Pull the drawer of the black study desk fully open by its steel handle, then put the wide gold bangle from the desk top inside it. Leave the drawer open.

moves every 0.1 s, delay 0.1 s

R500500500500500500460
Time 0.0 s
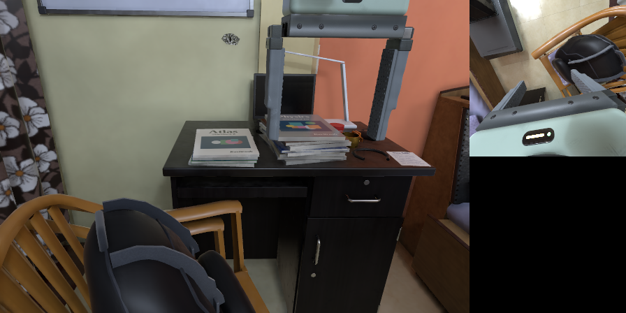C522 R527527333500600500400500497110e548460320

R499500507501498501460
R497500518503495504460
R496499532506492506500
R495497544510489508460
R496496551512487509460
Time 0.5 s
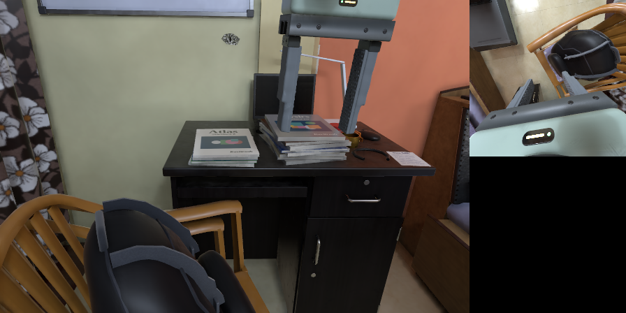C522 R525527345492599508401493486046e551460326

R498494553513486508482
R501492553514486506500
R504491553515486505500
R507490553515486504500
R510489552515486503500
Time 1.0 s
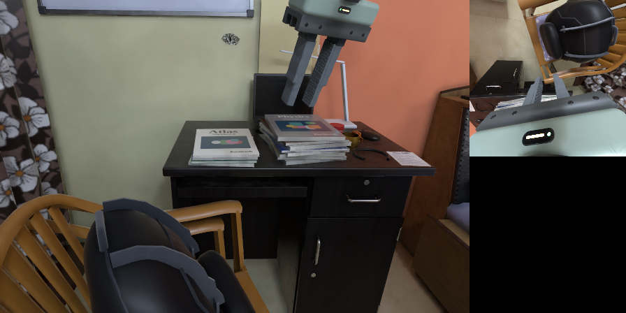C522 R526523372478594526409490460028e560460338

R513488551516486501500
R517488549516487499500
R520488548516487497500
R523488547515487496500
R528489546515488494500
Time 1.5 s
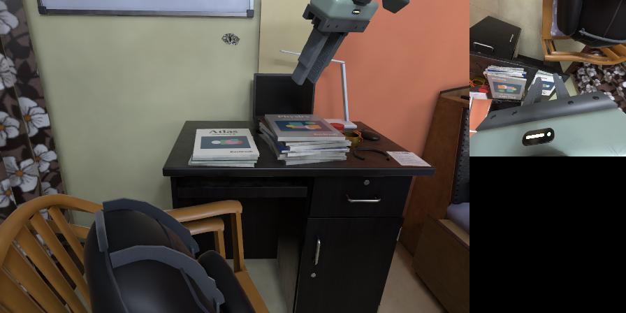C522 R535517397472586543422506438028e571460350

R532490544514488492500
R535491541513488490500
R538493538512488488500
R541494535511489487500
R544496532509489486500
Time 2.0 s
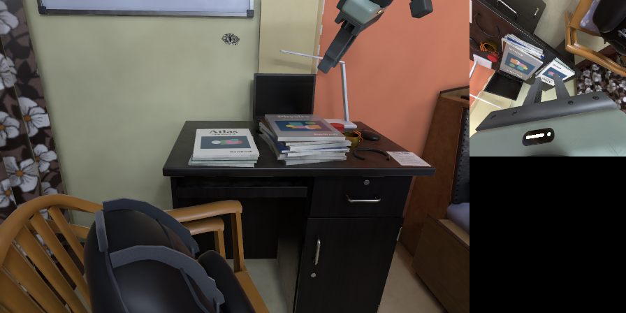C522 R554514418476580555441533426028e584460360

R546498529507490485500
R547498528507490484500
R548498526506490484500
R549499524505489484500
R550499523504490483500
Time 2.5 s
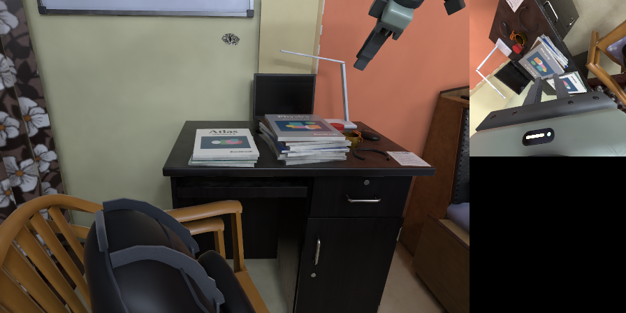C522 R579513432486579560468554422028e599460369

R549498522504490483500
R546498519504491484500
R542498516503492486500
R534499511502493489500
R525499508501495491500
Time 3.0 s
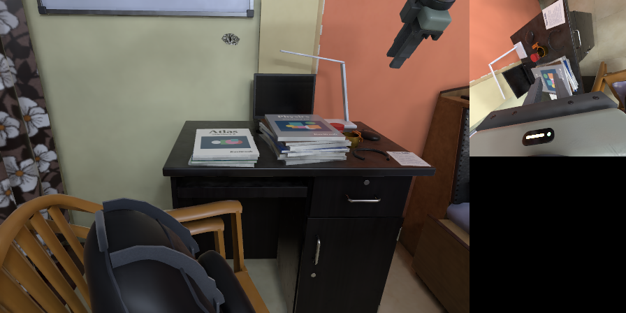C522 R601512441496578563497562422028e613460375

R515499505501497494500
hold
hold
hold
hold
R500502500
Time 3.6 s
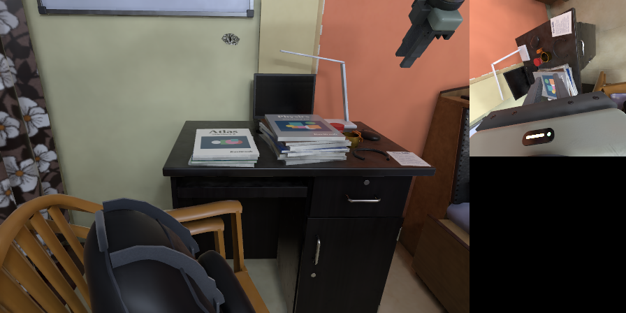C522 R605512442499578563502563422028e614460376

R500505500
R500509500e500509500
R500512500e500512500
R500515500e500515500
R500519500e500518500
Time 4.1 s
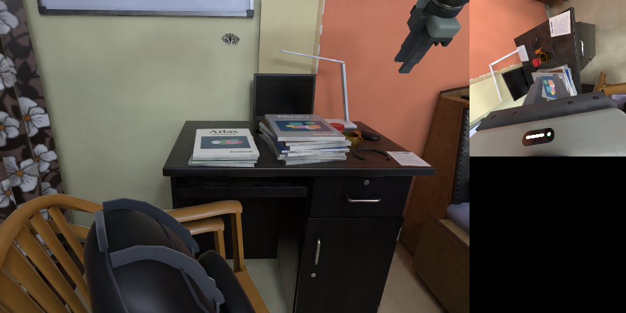C522 R605517442499578563502563422028e614465376

R500522500e500522500
R500525500e500523501
R500527500e500523503
R500530500e500523505
R500529500e500523504
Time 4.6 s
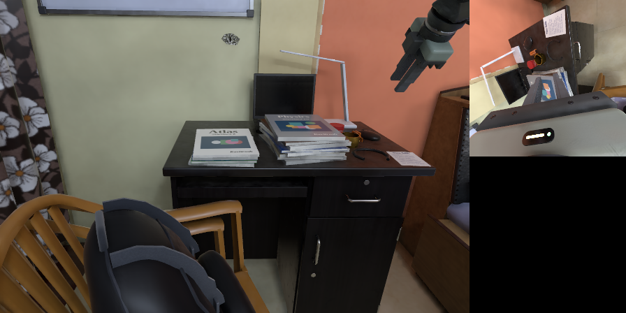C522 R605530442499579562502562421028e614477377

R500528500e500523502
R500526499e500523500
R500527500e500523501
R500527500e500523501
R500527500e500523501
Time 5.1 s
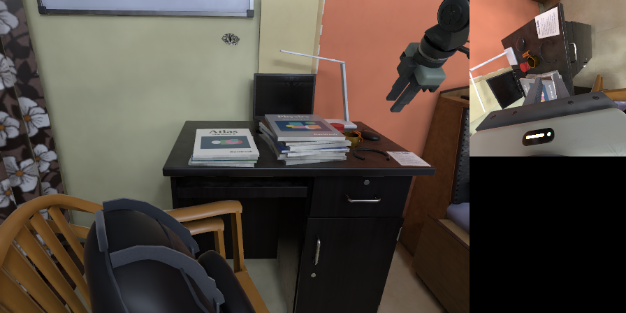C522 R605542442499579561502561421028e614489377

R500526500e500523500
R500526500e500523501
R500527500e500523501
R500527500e500523501
R500528500e500523502
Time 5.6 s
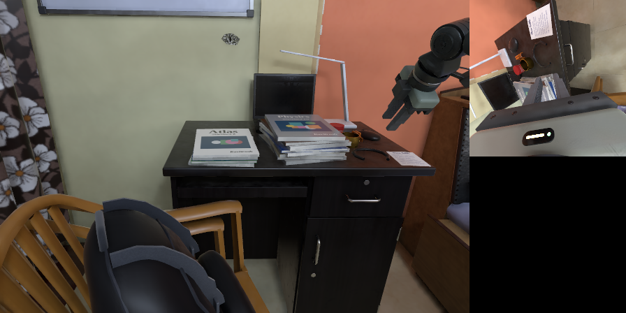C522 R605555442499579562502562421028e614502377

R500526500e500523501
R500526500e500523500
R500527500e500523501
R500528500e500523502
R500527500e500523501
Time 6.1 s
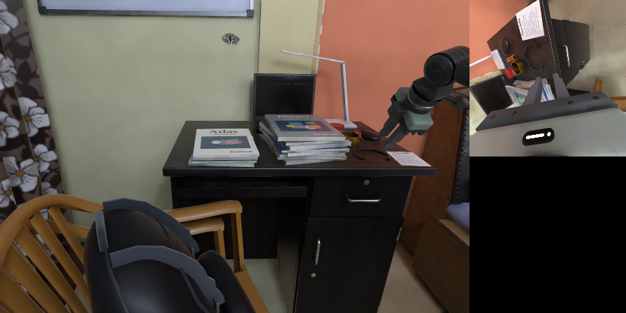C522 R605567442499579561502561421028e614514377

R500525499e500523500
R500526500e500523500
R500527500e500523502
R500528500e500523502
R500526500e500523501
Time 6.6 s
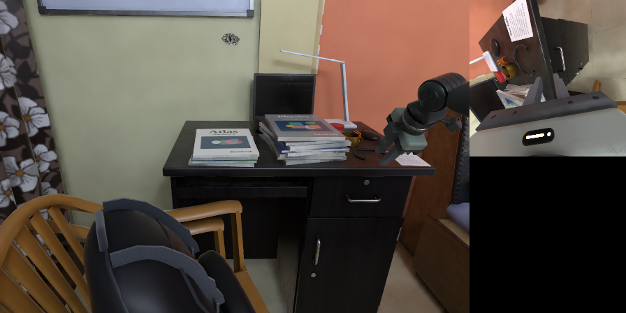C522 R605580442499579561502561421028e614527377

R500527500e500523501
R500526500e500523500
R500526500e500523500
R500527500e500523501
R500527500e500523501
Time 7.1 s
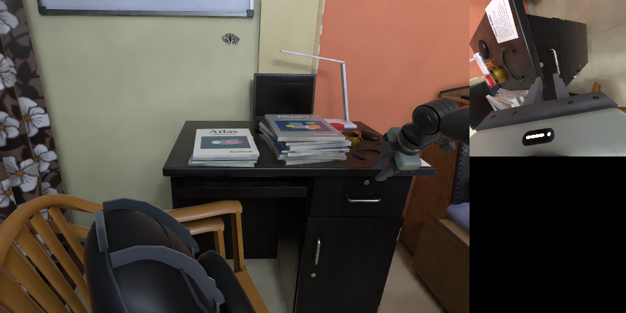C522 R605592442499579562502562421028e614539377

R500526500e500523500
R500526500e500523500
R500526500e500523501
R500526500e500523500
R500523500e500523498
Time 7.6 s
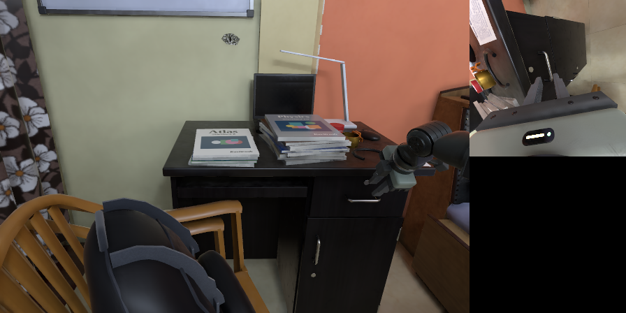C522 R605605442499579562502562421028e614552377

R500519499e500522497
R500515499e500516498
R500510500e500510500
R500506500e500506501
R501503500
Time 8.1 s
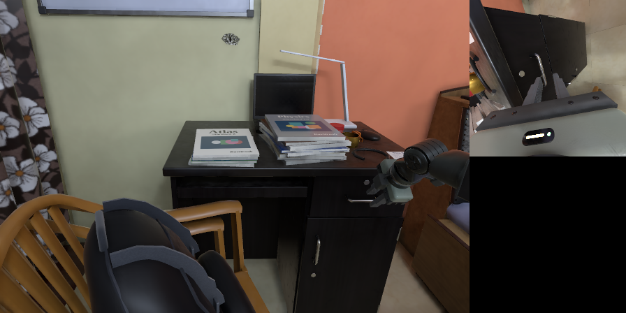C522 R605612442499578563502563423028e614560376

hold
R500500500
hold
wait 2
R500504500e500504500
R500512500e500512500
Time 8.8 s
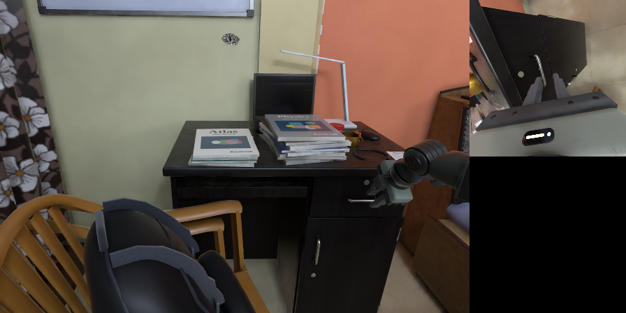C522 R605612442499578563502563422028e614560376

R500520500e500519501
R500526500e500523502
R500527500e500523503
R500523500e500523500
R500516500e500517499
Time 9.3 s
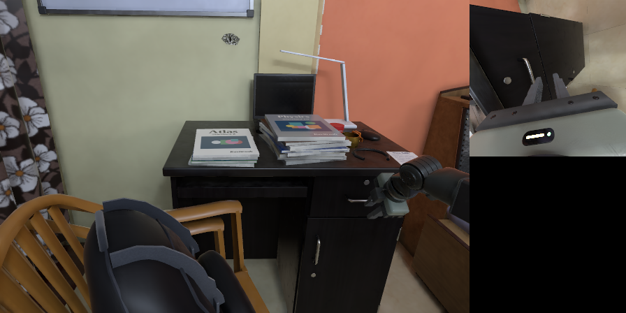C522 R605624442499578563502563422028e614572376

R500507500
hold
hold
hold
R501495504503500500500
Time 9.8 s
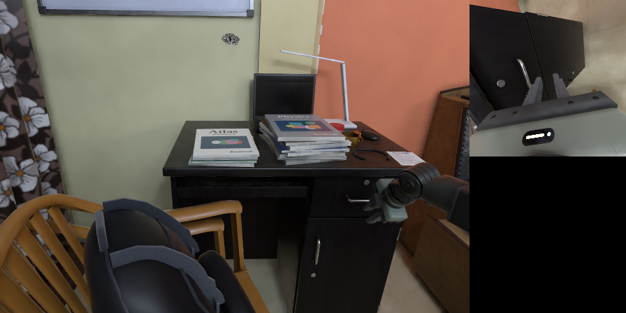C522 R605626442499578563502563422028e614574376

R502489509507500501500
R503484514510500501500
R503484518510500500500
R502489520507499500500
R501496521
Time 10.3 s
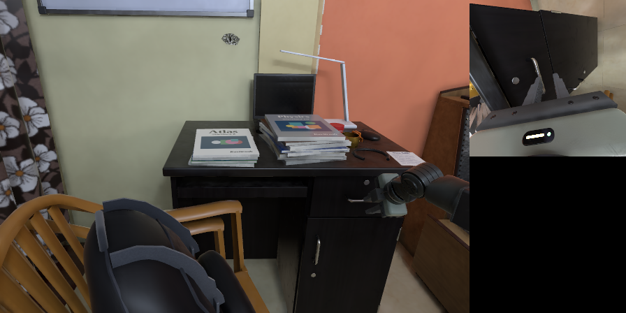C522 R607620449498568573502573432028e616574377

R500503518498500500500
R500507514496500500500
R500507510495500500500
R500506506496500500500
R500503503
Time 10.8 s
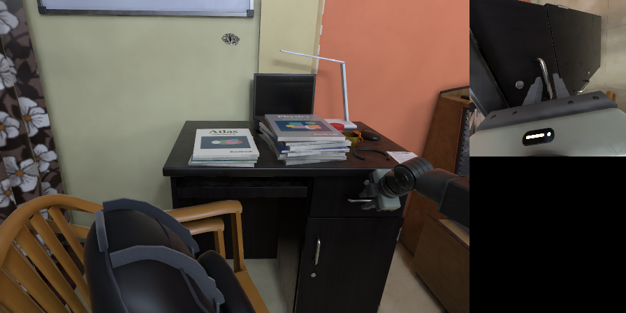C522 R607623456498572569502569428028e616574386

R500501501
hold
hold
R500499500500500500481
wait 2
R500500500
hold
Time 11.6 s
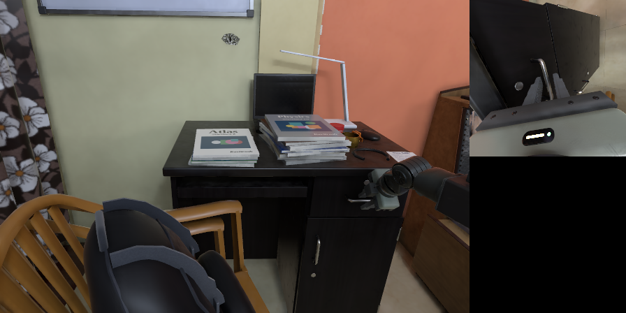C522 R607623457498573569502569428010e615574387

R500501500499500500497
R500501498
R500501491
R501501481499501500500
R501501471499503497500
R502501463499506495500
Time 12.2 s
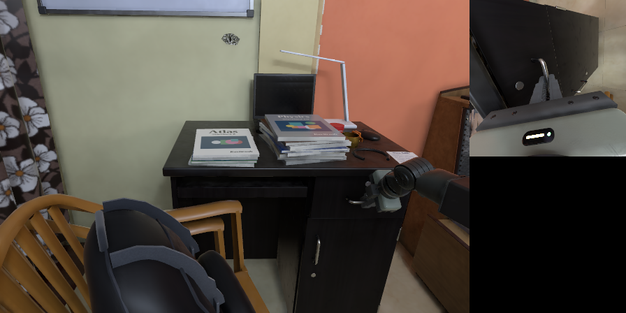C522 R607623452498572569503569428010e615574380

R503501458498508493506
R503501455498509492500
R503501453497509491500
R503501453497509491500
R503501453496509491500
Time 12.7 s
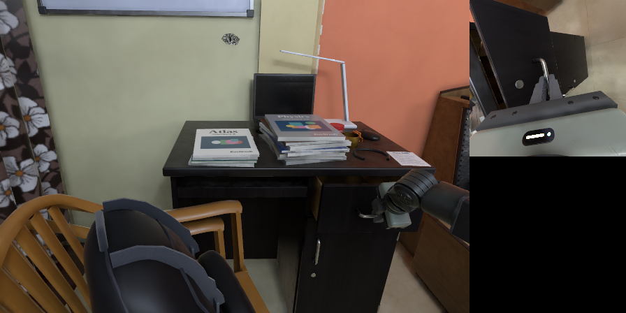C522 R608623430518573566503567426010e605574361

R504501453496509491500
R504501453495508491500
R504502452494508491500
R504502454493507491500
R503501457493507492500
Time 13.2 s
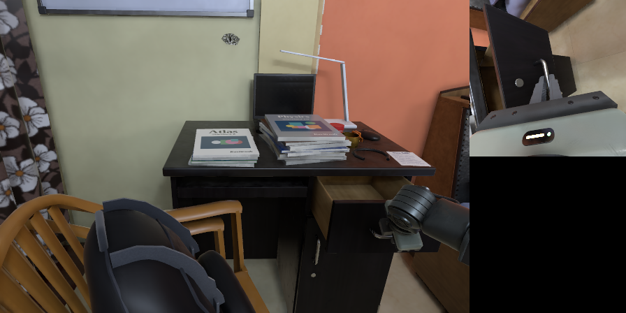C522 R609622406539573557503560420010e596574346

R503502462493506493500
R503502467494505494500
R502501473494504495500
R502501478495503496500
R502501484
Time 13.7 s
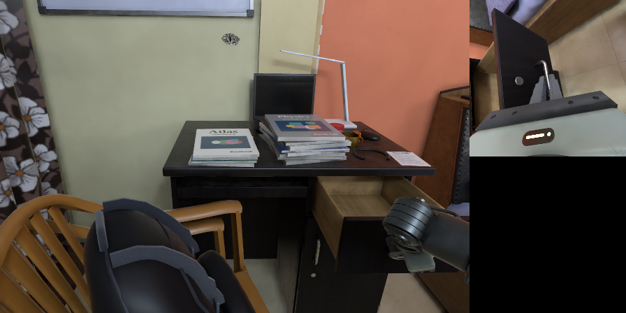C522 R610622389551573546504552415010e591574338

R502501489498502499500
R501501493
hold
hold
hold
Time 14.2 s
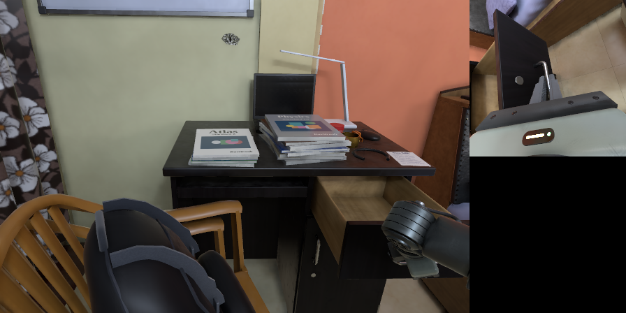C522 R610622387552572545504551414010e591574337

R501501493499501500520
hold
hold
hold
R501501494
hold
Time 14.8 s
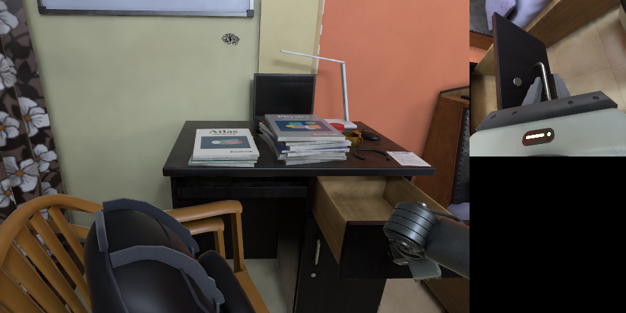C522 R611623385552573544503550414030e591574335

R498497499501501498500
R493489495504500494500
R492487494505500494500
R495492497503500496500
hold
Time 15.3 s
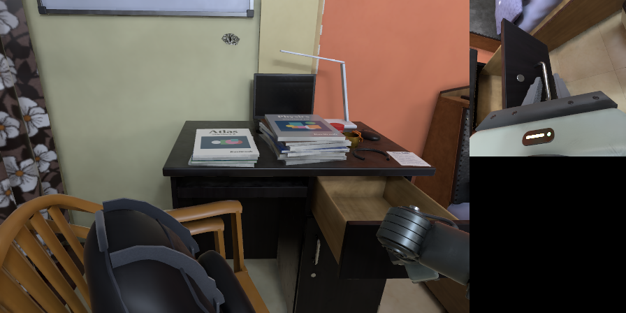C522 R608619383557567547506554416030e587574333

hold
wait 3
R500497500
R500491500e500492499
R500484499e500485499
R500479500e500480499
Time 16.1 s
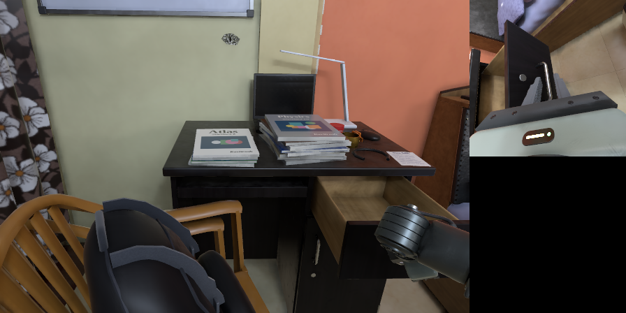C522 R608616383557567547506554416030e587570333

R500474500e499478499
R500470500e498477498
R500471500e499477498
R500473500e500477499
R501473500e500477499
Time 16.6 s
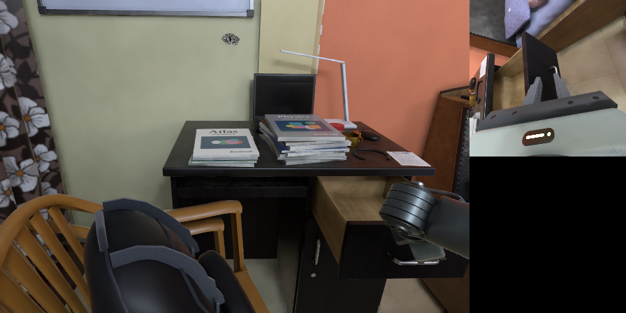C522 R608603383558566548507555417030e586558332

R500473500e500477499
R500475500499500502500e500477500
R500474500e500477499
R500473500e500477499
R500474500e499477500
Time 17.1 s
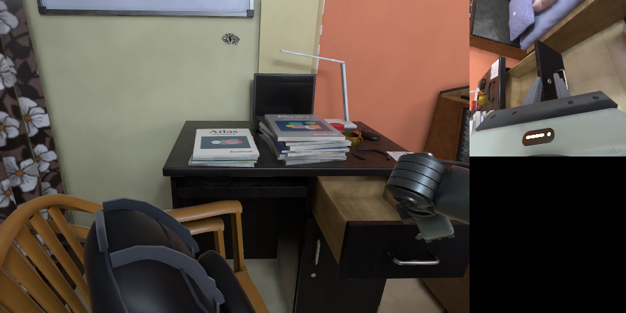C522 R608591383558565548507555417030e586546332

R500474500e500477500
R500474500e500477500
R500475500e500477500
R500479500e501477501
R500484500e502482502
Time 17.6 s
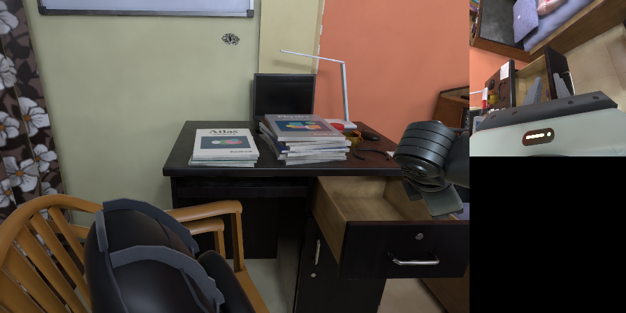C522 R608579383558566548507555417030e587533332

R500492500e501490501
hold
hold
hold
hold
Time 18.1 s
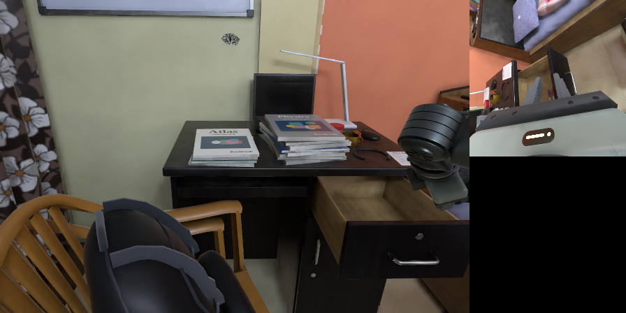C522 R608576383557567548506554416030e587531332

R502499506499496499540
R503499514498491498540
R503499523498487498540
R502500529497484497540
R502499532497482496535
R503499533497481496500
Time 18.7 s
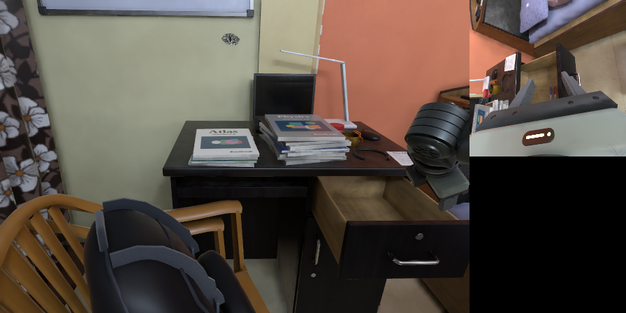C522 R610576393550567555525550417075e593531337

R504499532498480496500
R504499531498481496500
R505499530498481496500
R505499530498481496500
R504499532499481496500
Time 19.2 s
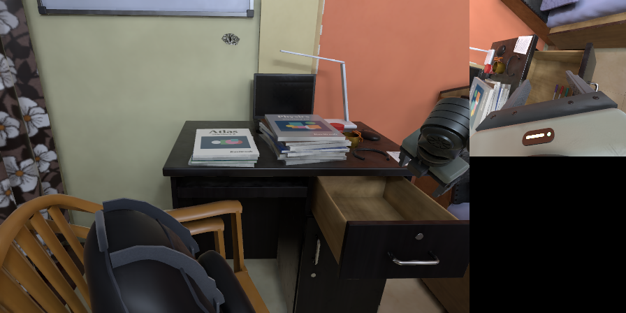C522 R612576410534567566555543429086e604531345

R501499534499481495500
R501499537499481495500
R500499539499482495500
R500499541499482494500
R499499542499482494500
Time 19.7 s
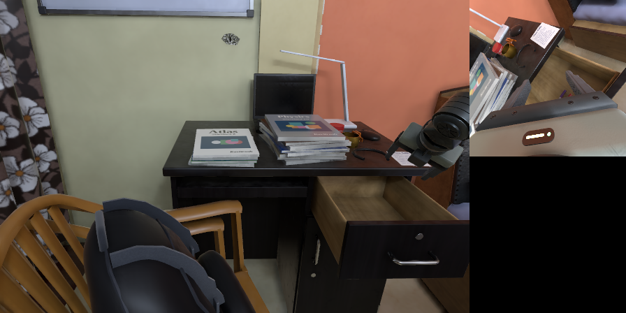C522 R613576428517567572579535450086e612531359

R499499545500482494500
R498499549500482493500
R497499552500482492500
R496499554500484492500
R495499555500486492500
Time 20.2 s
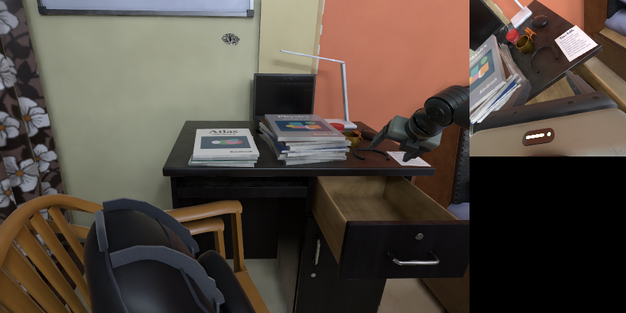C522 R612576453502567574595522477086e618531382

R494499556501487492500
R493499555501489492500
R493499554501491492500
R492499549501493492500
R492499542501494493500
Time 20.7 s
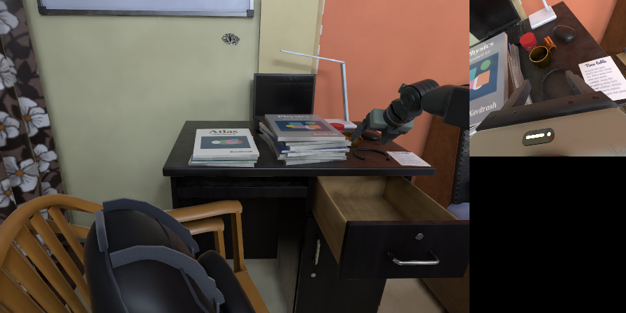C522 R609576482497567574600507497086e617531410

R493499532501495495500
R495499523500496496500
R497499512
hold
hold
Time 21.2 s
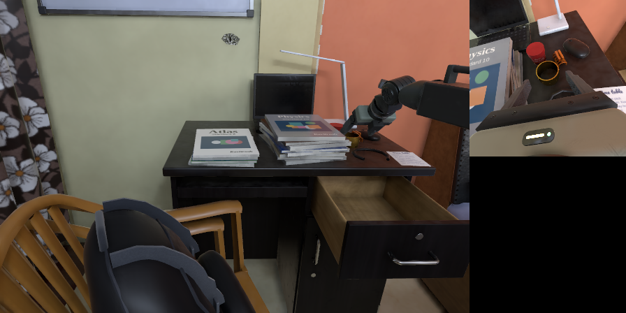C522 R607576494498567574600500503086e614531420

hold
R500503505498500500500
R500508511495500500500
R500515517491500500500
R500518520488500500500
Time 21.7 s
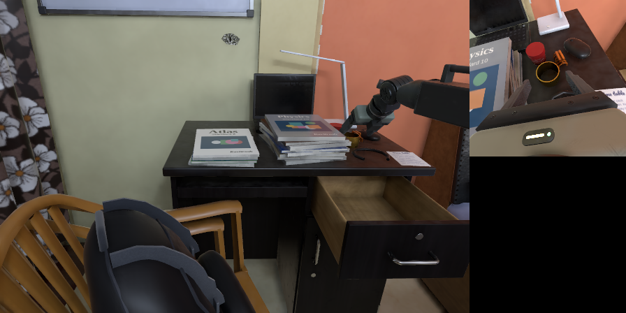C522 R607578497498570571600500503086e614531427

R499519519487500500500
R499517515488500499500
R499513509490500499500
R499509505493500500500
R500504502496500500500
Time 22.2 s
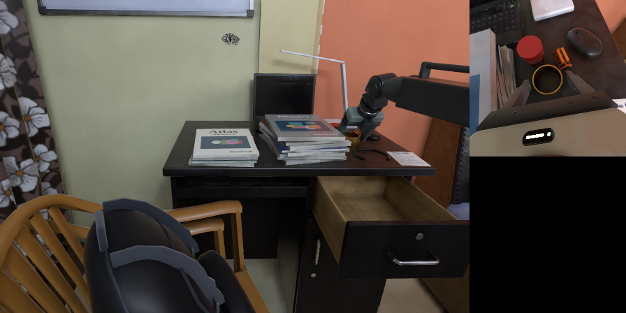C522 R607586505498583556600500503086e613531443

hold
R500500500
hold
R500500500500500500460
R500499500500500500460
R500499500500500500460
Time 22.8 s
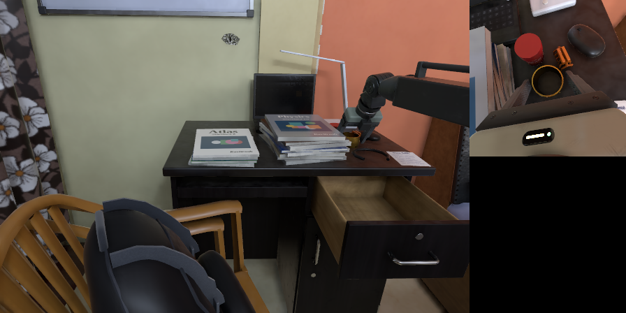C522 R607587505498584554600500503071e613531444

R500499500500500500460
R500499500501500500490
R500494500504500501490
R500488498508500501490
R502480490513500500500
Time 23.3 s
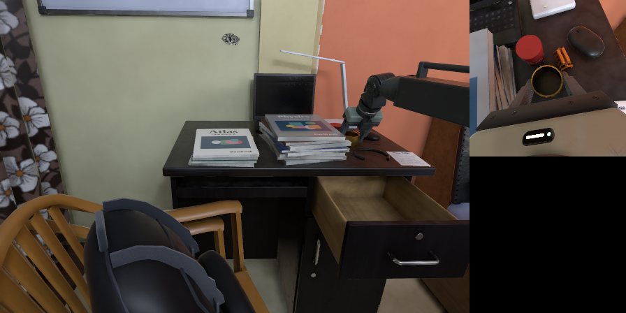C522 R607585505498581559600501503066e614531441

R504475480516500500500
R507478465513500501500
R510485453508500501500
R512493446504500500500
R512498444
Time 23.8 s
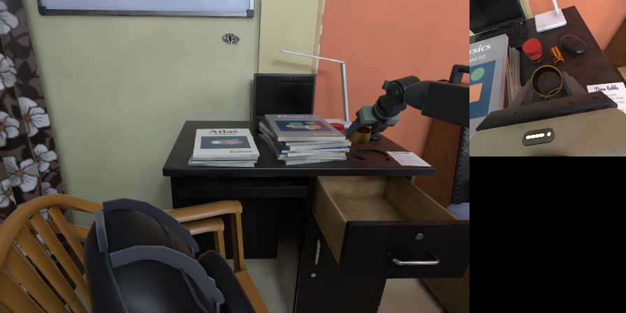C522 R611576486497568573600501503066e618531413

R511501444
R512501444
R512501444
R512503445498500500500
R511510448494500499500
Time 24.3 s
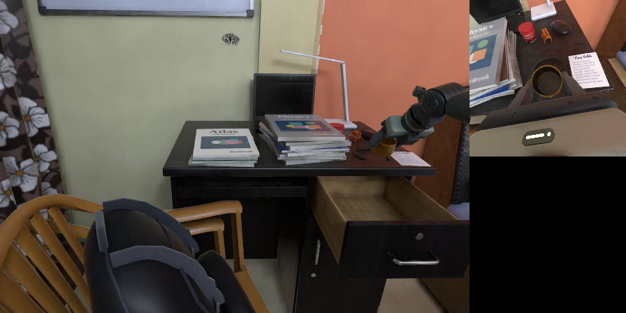C522 R616576457497568574600501504066e624531383

R510518453489500499500
R506523467485500499500
R503522483485500500500
R501518494487500500500
R501512498491500499500
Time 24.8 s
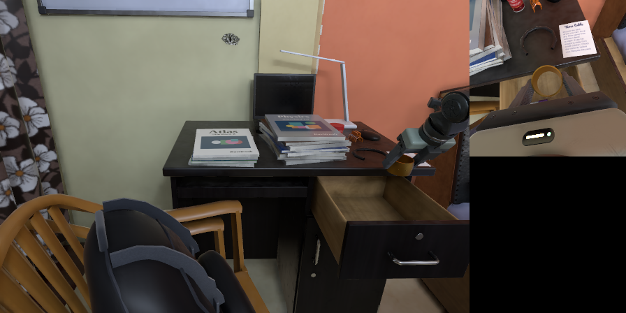C522 R619585442497581558600501504066e627531379

R500506499495500499500
hold
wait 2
R500501500
R500505500e501505500
R500511500e501511500
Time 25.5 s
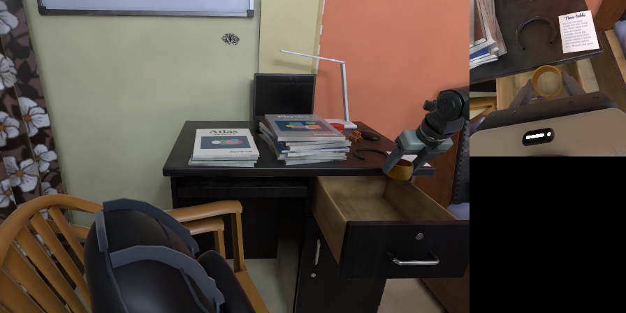C522 R619587442498584555600500504066e626532381

R500517500e501517500
R500523500e501521502
R500528500e501523504
R500530500e500523505
R500528500e501523503
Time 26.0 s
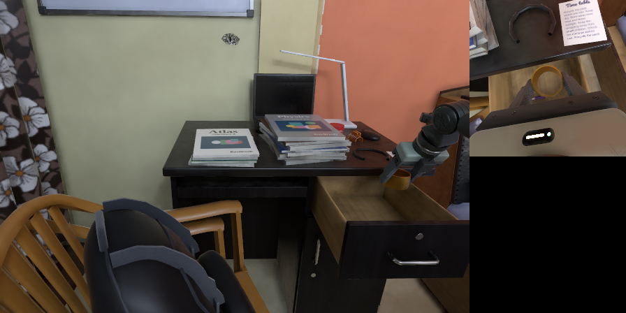C522 R619598442498584553600500504066e626542382

R500528500e501523502
R500527500e501523501
R500528500e501523501
R500527499e501523500
R500526499e501523500
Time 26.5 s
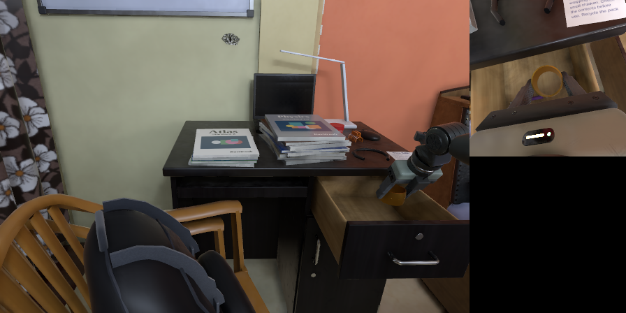C522 R619611442498585553600500504066e626555382

R500526500e501523500
R500527500e500523502
R500527500e500523501
R500526500e500523501
R500526500e501523501
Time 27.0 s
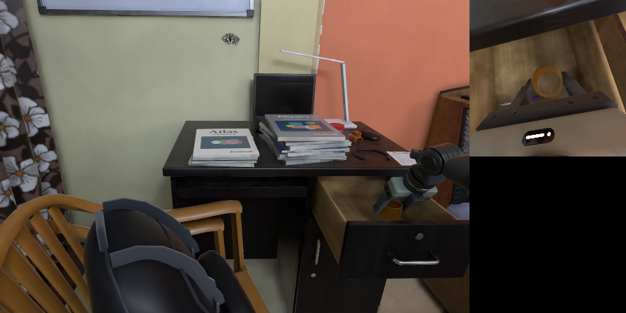C522 R619623442498585553600500504066e626567382

R500525500e501523500
R500522500e501523498
R500516500e501518497
R500508500e501509499
R500502500
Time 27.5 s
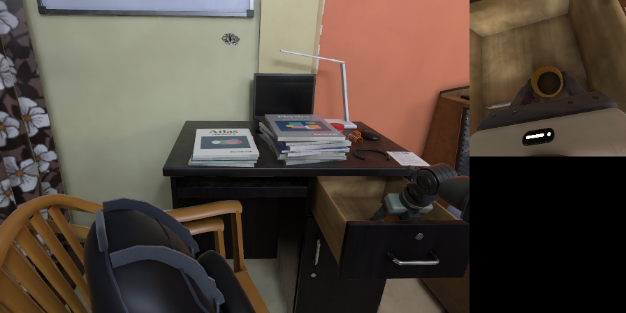C522 R619633442498584555600500504066e626577381

hold
hold
hold
R500500500500500500514
hold
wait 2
